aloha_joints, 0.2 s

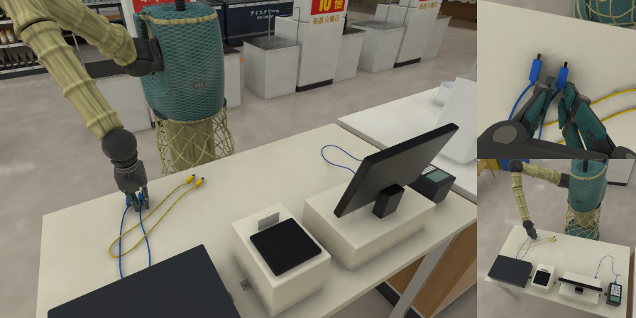R joints 139 32 7 115 131 39 33, 627 -350 823, -9 3 -100, 7 100 2, 18. Torso joints 572. Base. Camera 1351 -311 1444, -75 32 -58, 41 91 -3
[2.433, 0.553, 0.120, 2.014, 2.286, 0.679, 0.568, 0.16, 0.572, 0.000, 0.000, 0.000]

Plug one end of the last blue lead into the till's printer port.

[2.434, 0.554, 0.120, 2.014, 2.287, 0.679, 0.568, 0.16, 0.572, 0.000, 0.000, 0.000]
